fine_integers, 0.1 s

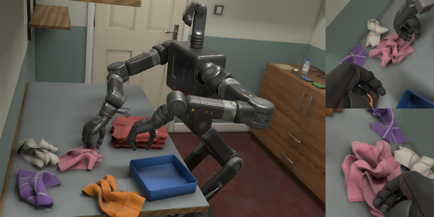R 533 168 17, 1 0 -100, 93 38 1, 11, tips 15 34 124, 21 64 126, 4 56 125, -12 58 122, -28 59 109. L 426 395 141, -1 0 -100, -87 50 1, 28, tips 15 -25 124, 21 -68 125, 4 -68 125, -13 -69 121, -28 -71 109. Base. Camera 903 1395 784, -44 -81 -40, -90 42 13
53272,16819,1724,17493,26055,98,1091,1508,3409,12440,2091,6354,12558,447,5646,12544,-1244,5808,12164,-2798,5923,10946,42578,39470,14118,15716,-27171,-86,2767,1472,-2541,12446,2069,-6802,12526,385,-6813,12538,-1267,-6879,12136,-2773,-7098,10926,0,0,0

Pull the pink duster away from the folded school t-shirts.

53158,16744,1478,17503,26075,-8,428,1508,3909,12440,2087,6283,12512,447,5146,12544,-1244,5308,12164,-2798,5323,10946,42569,39463,14139,15714,-27170,-85,2743,1460,-2553,12458,2066,-6822,12531,387,-6833,12545,-1269,-6873,12139,-2765,-7082,10925,-8,-2,-2
